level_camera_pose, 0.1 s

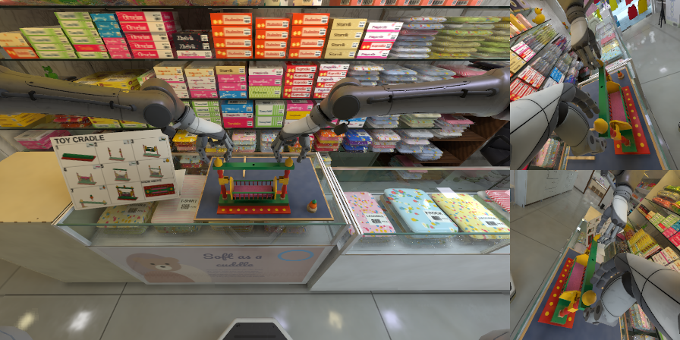R 115 359 441, 1 100 1, -97 1 24, 48, tips 13 19 134, 26 83 136, 7 82 135, -11 43 71. L -127 359 441, -1 100 -1, -93 -1 -38, 48, tips 13 -19 134, 26 -83 135, 7 -83 135, -11 -43 71. Base. Head 0 43. Camera 1485, 0 68 73, 100 0 0
R529590360501600501403501524048t500500500i500500500m500500500r500500500 L468590360499600499407499462048t500500500i500500500m500500500r500500500 B500500500 E500500

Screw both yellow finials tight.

R529590360500600500400500492048t500499500r500500499 L469590360499600499424499435048t500501500 E501500
